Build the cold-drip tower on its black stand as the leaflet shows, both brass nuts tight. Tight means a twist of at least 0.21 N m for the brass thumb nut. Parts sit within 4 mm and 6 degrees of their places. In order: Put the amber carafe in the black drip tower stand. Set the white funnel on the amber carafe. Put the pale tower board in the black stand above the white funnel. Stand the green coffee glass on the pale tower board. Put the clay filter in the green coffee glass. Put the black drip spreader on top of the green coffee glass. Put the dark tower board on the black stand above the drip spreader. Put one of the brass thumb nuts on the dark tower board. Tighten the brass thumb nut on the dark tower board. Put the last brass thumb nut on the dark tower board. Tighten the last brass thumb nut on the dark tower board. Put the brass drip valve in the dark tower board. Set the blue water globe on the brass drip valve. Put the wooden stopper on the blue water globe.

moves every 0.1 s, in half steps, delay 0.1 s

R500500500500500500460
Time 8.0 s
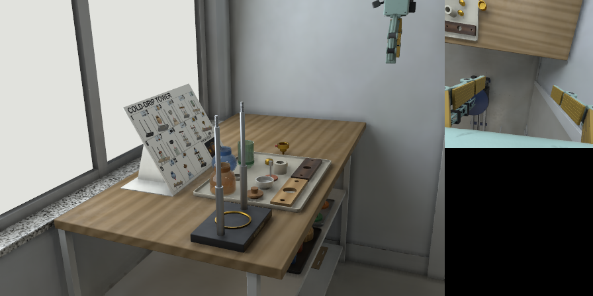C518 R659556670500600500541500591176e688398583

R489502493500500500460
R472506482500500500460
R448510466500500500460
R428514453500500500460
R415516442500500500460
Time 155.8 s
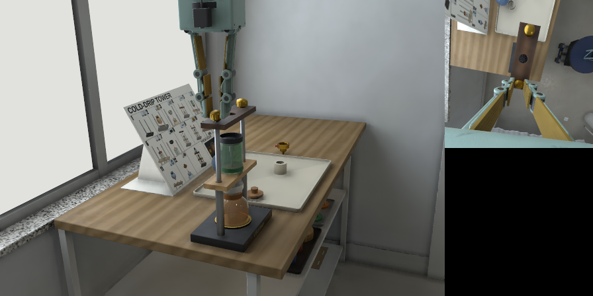C518 R498554490500600500590500456027e598409481

R498500501500584500500
R500500500500580500500
R500500500500550500500
R500500500500520500500
hold
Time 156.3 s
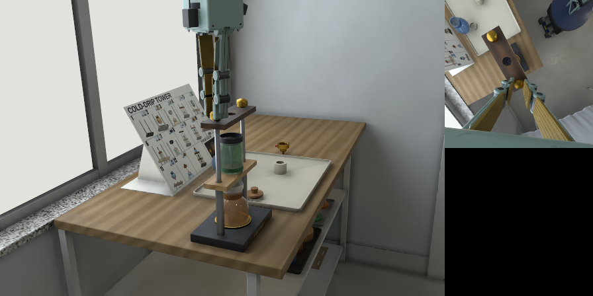C518 R497554490500600500548500412027e598409481

hold
R500500500500500500515
R500500500500500500509
hold
hold
hold
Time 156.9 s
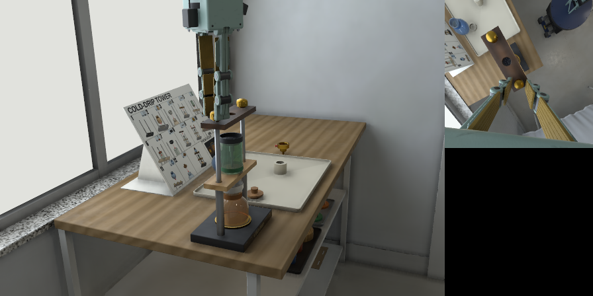C518 R497554490500600500548500412036e598409481

hold
R500500500500494500500
R500500500500464500500
R500500500500434500500
R500500500500418500500
R500500500500414500500
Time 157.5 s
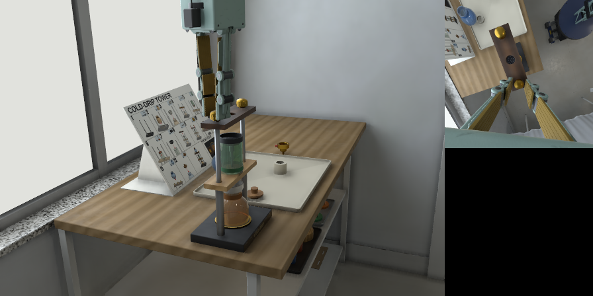C518 R497554490500600500572500431036e598409481

R500500500500414500500
R500500500500414500500
R500500500500414500500
R500500500500414500500
R500500500500414500500
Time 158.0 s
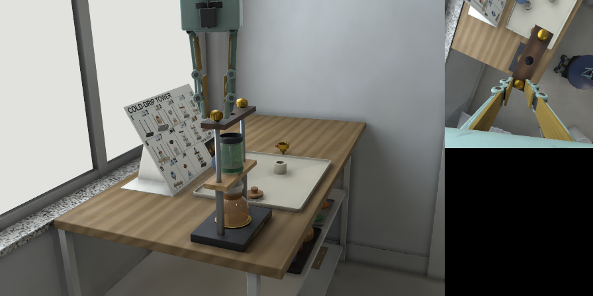C518 R497554490500600500600500495036e598409481

R500500500500416500500
R500500500500416500500
R500500500500414500500
R500500500500414500500
R500500500500416500500
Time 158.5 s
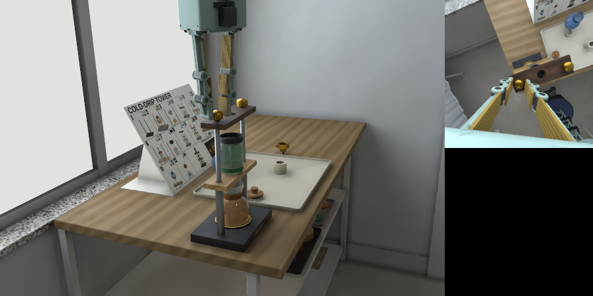C518 R497554490500600500569500572036e598409481

R500500500500416500500
R500500500500416500500
R500500500500414500500
R500500500500414500500
R500500500500414500500
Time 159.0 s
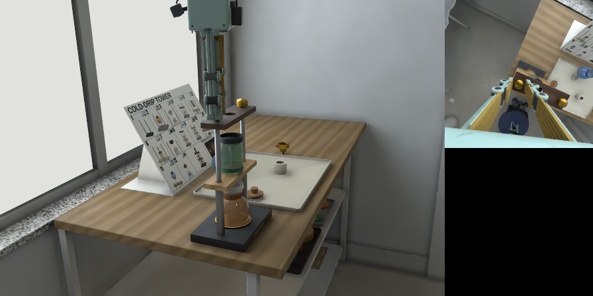C518 R497554490500600500498500600036e598409481

R500500500500416500500
R501500502500416500500
R500500500500414500500
R500500500500414500500
R500500500500416500500
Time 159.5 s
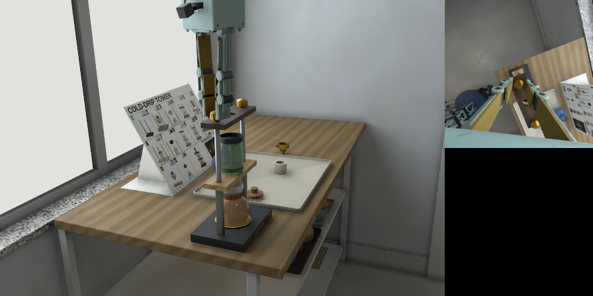C518 R498554490500600500429500570036e598409481

R500500500500414500500
R500500500500414500500
R500500500500416500500
R500500500500416500500
R500500500500416500500
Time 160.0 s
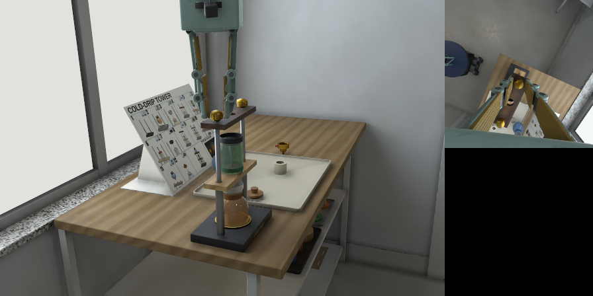C518 R498554490500600500400500500036e598409481

R500500500500416500500
R500500500500414500500
R500500500500414500500
R500500500500416500500
R500500500500416500500
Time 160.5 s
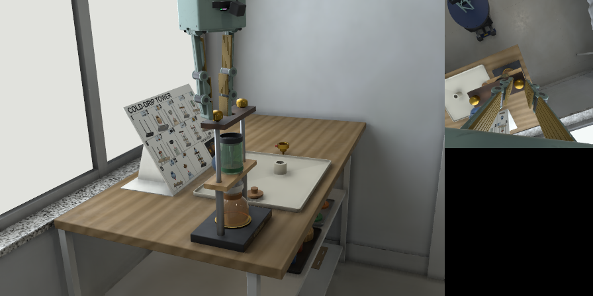C518 R498554490500600500429500429036e598409481

R500500500498420501500
R500500500498448501500
hold
hold
hold
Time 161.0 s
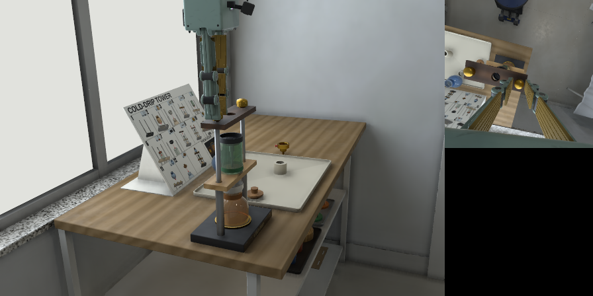C518 R498554490500600500468500405036e598409481

R500500500500500500464
hold
hold
hold
hold
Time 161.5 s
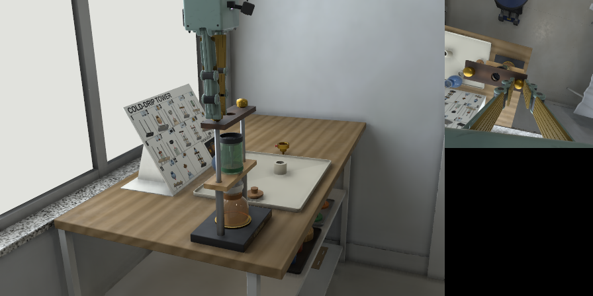C518 R498554490500600500468500405026e598409481

hold
R500500500500506500500
R500500500500536500500
R500500500500568500500
R500500500500582500500
R498500501502584499500
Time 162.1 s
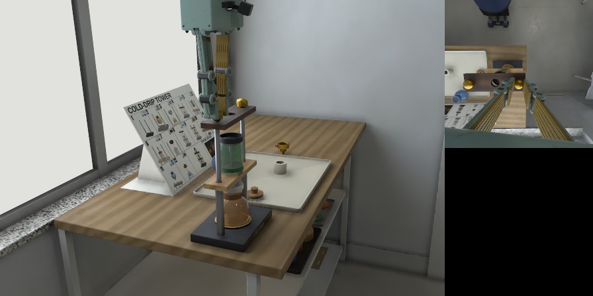C518 R498554490500600500439500421026e598409481

R498500501502584499500
R500500500500586500500
R500500500500586500500
R500500500500586500500
R500500500500584500500
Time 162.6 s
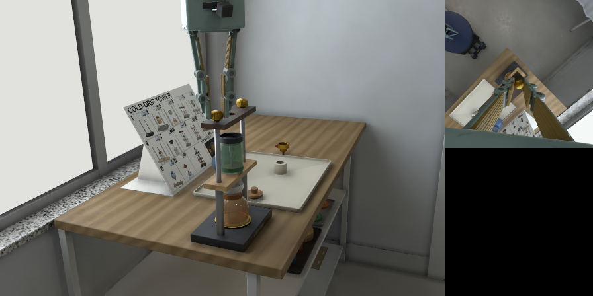C518 R497554490500600500400500494026e598409481

R500500500500584500500
R498500501500586500500
R500500500500586500500
R498500501500586500500
R500500500500584500500
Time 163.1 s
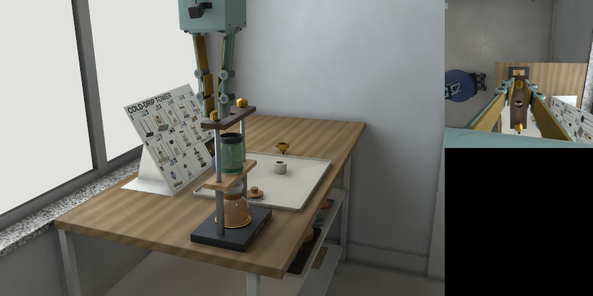C518 R498554490500600500419500559026e598409481

R500500500500586500500
R500500500500586500500
R500500500500586500500
R498500501500584500500
R498500501500584500500
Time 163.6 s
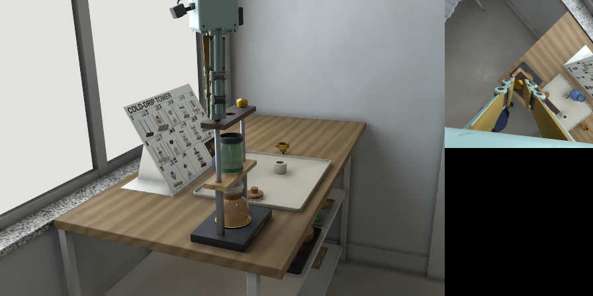C518 R498554490500600500492500600026e598409481

R500500500500586500500
R500500500500586500500
R500500500500586500500
R498500501500586500500
R498500501500584500500
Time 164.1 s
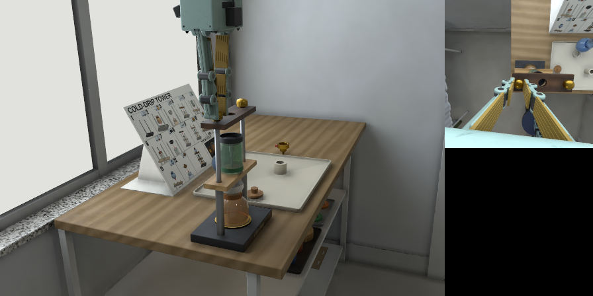C518 R498554490500600500565500576026e598409481

R498500501500586500500
R500500500500586500500
R500500500500586500500
R500500500500584500500
R498500501500584500500
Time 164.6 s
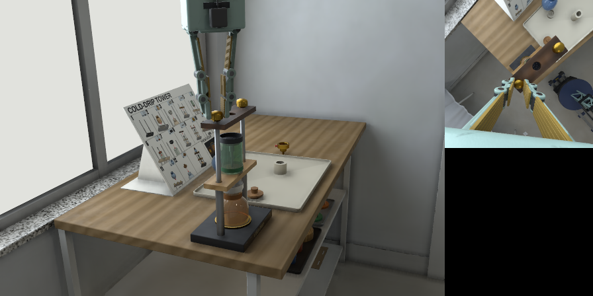C518 R498554490500600500600500509026e598409481

R498500501500586500500
R498500501500586500500
R500500500500586500500
R500500500500586500500
R500500500500584500500
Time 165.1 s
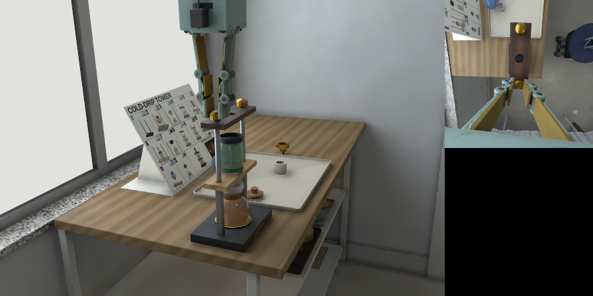C518 R497554490500600500577500436026e598409481

R498500501500580500500
R498500501500550500500
R498500501500520500500
hold
hold
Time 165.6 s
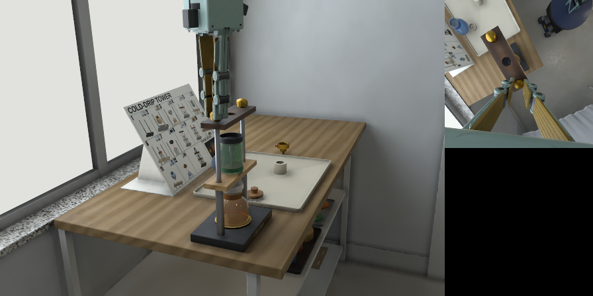C518 R497554490500600500547500412026e598409481

R500500500500498500514
R500500500500498500510
hold
hold
R500500500500494500500
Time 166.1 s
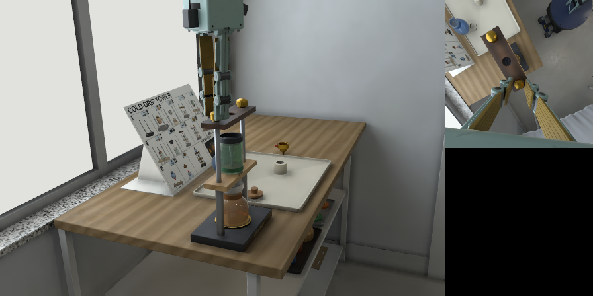C518 R497554490500600500548500412036e598409481

R500500500500466500500
R500500500500434500500
R500500500500416500500
R500500500500414500500
R500500500500414500500
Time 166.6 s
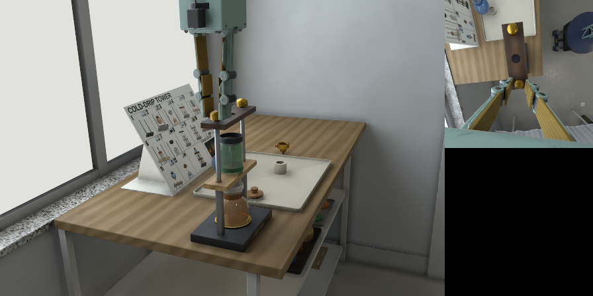C518 R497554490500600500587500450036e598409481

R500500500500414500500
R500500500500414500500
R500500500500414500500
R500500500500416500500
R500500500500416500500
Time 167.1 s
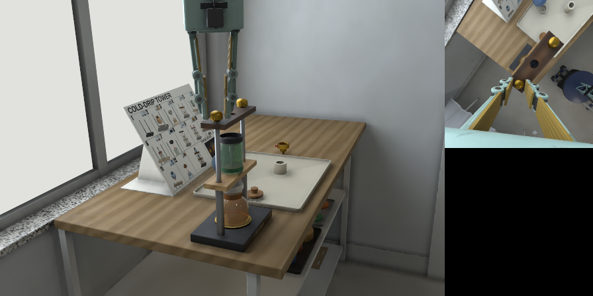C518 R497554490500600500597500526036e598409481

R500500500500416500500
R500500500500414500500
R500500500500414500500
R500500500500414500500
R500500500500414500500
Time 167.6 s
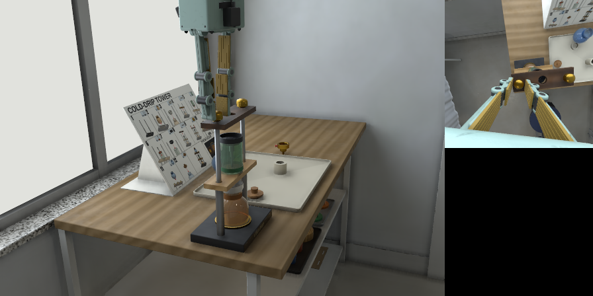C518 R497554490500600500550500586036e598409481

R500500500500416500500
R500500500500416500500
R500500500500414500500
R500500500500416500500
R500500500500416500500
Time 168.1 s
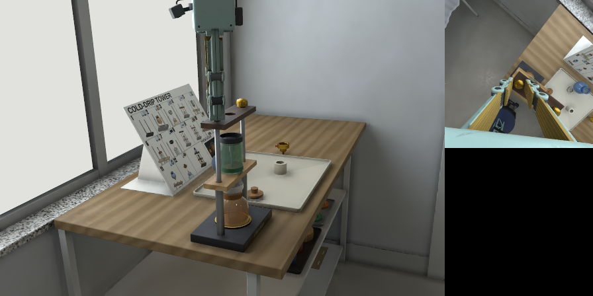C518 R497554490500600500483500598036e598409481

R500500500500416500500
R500500500500414500500
R500500500500414500500
R500500500500414500500
R500500500500416500500
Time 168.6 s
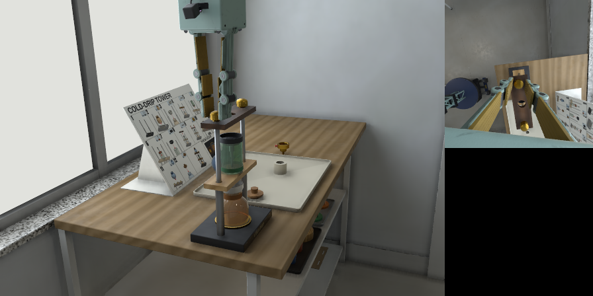C518 R497554490500600500418500558036e598409481

R500500500500416500500
R500500500500416500500
R500500500500414500500
R500500500500414500500
R500500500500414500500
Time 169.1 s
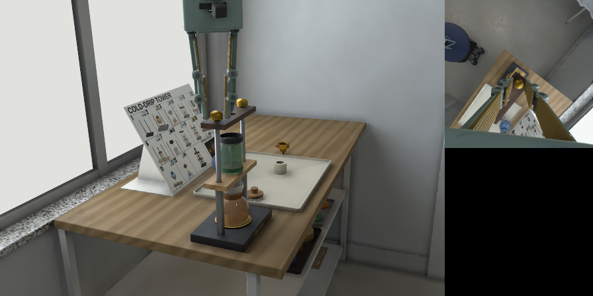C518 R497554490500600500403501476036e598409481

R500500500498416501500
R500500500498416501500
R500500500500416500500
R500500500500416500500
R500500500500420500500
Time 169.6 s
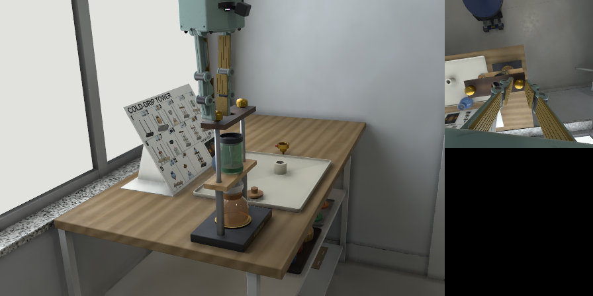C518 R497554490500600500447500415036e598409481

R501500502500448500500
hold
hold
hold
R500500500500500500464
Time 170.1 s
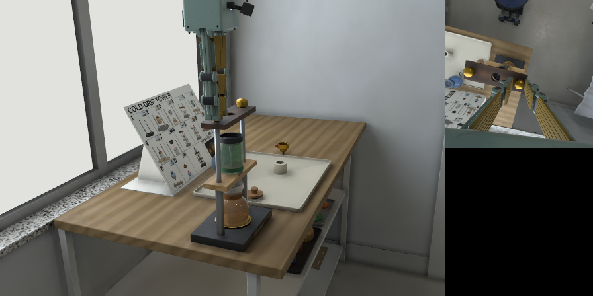C518 R498554490500600500468500405036e598409481

hold
hold
hold
hold
hold
R500500500500520500500
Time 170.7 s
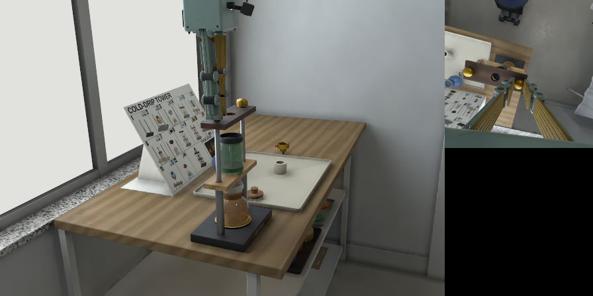C518 R497554490500600500468500405027e598409481

R500500500500552500500
R500500500500576500500
R498500501500584500500
R498500501500586500500
R500500500500586500500
